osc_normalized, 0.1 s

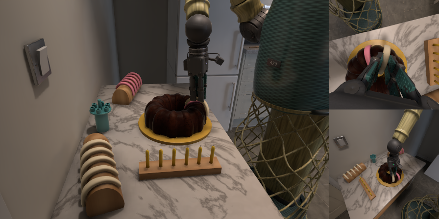R 540 -43 146, -5 8 -100, 80 61 0, 17. Base. Camera 1012 528 462, -45 -77 -46, -87 49 2

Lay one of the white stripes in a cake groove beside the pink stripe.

[-0.004, -0.006, -0.038, 0.000, 0.000, 0.000, 0.76, 0.000, 0.000, 0.000]
